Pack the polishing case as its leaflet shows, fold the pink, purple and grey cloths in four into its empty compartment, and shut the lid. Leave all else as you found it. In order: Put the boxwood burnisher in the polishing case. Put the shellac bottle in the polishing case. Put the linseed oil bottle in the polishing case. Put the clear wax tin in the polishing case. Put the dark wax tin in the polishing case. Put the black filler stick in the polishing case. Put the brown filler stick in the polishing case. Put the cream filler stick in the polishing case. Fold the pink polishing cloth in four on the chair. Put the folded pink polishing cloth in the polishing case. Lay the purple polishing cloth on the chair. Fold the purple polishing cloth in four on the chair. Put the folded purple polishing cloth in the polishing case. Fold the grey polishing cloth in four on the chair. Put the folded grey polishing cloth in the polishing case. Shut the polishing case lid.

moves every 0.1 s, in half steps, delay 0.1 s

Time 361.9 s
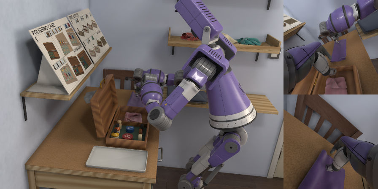C523 R497703725501600507507493600029t512516624i515577625m506543575r490540566e571657685 L507675642493598519532520407024t515480624i515426626m506456574r490460566e527657540

R485496502498500501500t505500501
R493490500497500502500
R499482498496500500500
R508484495496500500500t499500500
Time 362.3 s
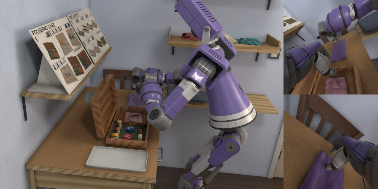C523 R495701725500600505507495600029t517516625i515577625m506543575r490540566e569655685 L507675642493598519532520407024t515480624i515426626m506456574r490460566e527657540

R516490492496500500500
R524498490496500500500t498500499e524512511
R525502491496500500500
R519504493
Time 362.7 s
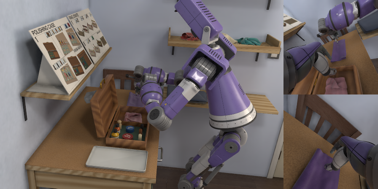C523 R500700723499600501507499600029t515516624i515577625m506543575r490540566e574658687 L507675642493598519532520407024t515480624i515426626m506456574r490460566e527657540

R511504495497500499500
R506502499
hold
hold
